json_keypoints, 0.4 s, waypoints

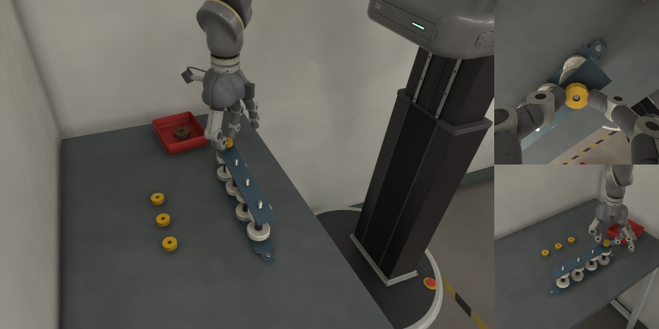R 506 -40 122, 0 0 -100, -73 -69 0, 22, tips 0 -24 176, 30 107 171, 0 21 177, -30 94 176. Base. Camera 725 641 629, -29 -72 -63, -94 35 2
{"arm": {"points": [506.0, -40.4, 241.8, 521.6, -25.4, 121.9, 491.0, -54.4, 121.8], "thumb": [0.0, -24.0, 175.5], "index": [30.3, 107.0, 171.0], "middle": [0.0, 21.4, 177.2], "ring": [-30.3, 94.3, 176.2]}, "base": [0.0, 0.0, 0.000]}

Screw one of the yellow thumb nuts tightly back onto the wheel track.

{"arm": {"points": [506.8, -40.3, 241.0, 519.9, -41.1, 120.9, 492.9, -38.8, 121.0], "thumb": [0.0, -13.3, 172.2], "index": [30.3, 108.0, 170.6], "middle": [0.0, 6.3, 171.9], "ring": [-30.3, 94.1, 176.3]}, "base": [-0.1, 0.0, 0.001]}
